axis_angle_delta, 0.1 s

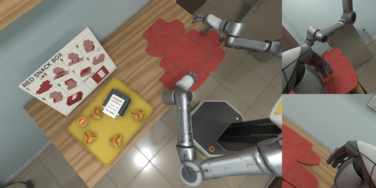R 683 -195 37, 48 5 -87, 87 9 49, 73, tips 12 8 134, 25 97 136, 6 96 135, -11 97 131. L 471 145 29, 1 -42 -91, -2 91 -42, 47, tips 14 -20 134, 25 -83 136, 6 -83 135, -11 -84 131. Base. Camera 460 567 939, 18 -18 -97, -71 -71 0

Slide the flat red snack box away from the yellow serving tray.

right position: -1.3 -2.6 -0.4; rotation: -0.06 -0.06 -1.00 4.3; gripper: 8.1; thumb: -0.1 -0.8 0.0; index: 0.0 0.0 0.0; middle: 0.0 0.0 0.0; ring: 0.0 0.0 0.0
left position: 1.1 -1.3 -0.2; rotation: -0.05 -0.03 -1.00 4.0; gripper: 4.8; thumb: 0.0 0.1 0.0; index: 0.0 0.0 0.0; ring: 0.0 0.0 0.0
base: 0.0 0.0 0.0
